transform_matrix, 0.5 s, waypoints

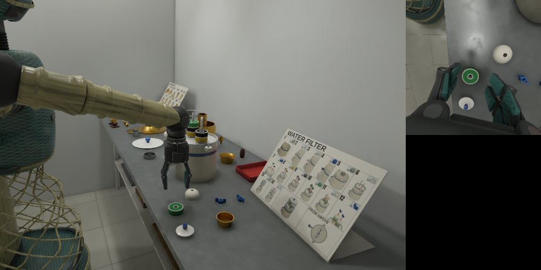R 690 -470 107, 0 0 -100, 100 -6 0, 63. Base. Camera 552 -1304 557, 25 92 -31, 97 -25 4
matrix: 0.059 0.998 -0.003 0.690 0.998 -0.059 0.005 -0.470 0.005 -0.003 -1.000 0.107; gripper: 0.063
base: 0.000 0.000 0.000

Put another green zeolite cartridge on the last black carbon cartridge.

matrix: 0.081 0.997 0.004 0.689 0.997 -0.081 0.004 -0.472 0.004 0.004 -1.000 0.078
